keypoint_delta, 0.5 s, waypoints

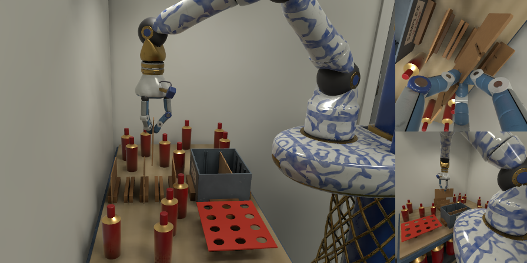R -112 278 879, 0 100 0, -99 -1 -13, 0, tips 0 -9 146, 6 4 146, -5 4 146. Base. Camera 485, 1 31 95, 100 -4 0

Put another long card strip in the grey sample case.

R661516523515499503496500500t500516491i481488486m519488486 B500500500
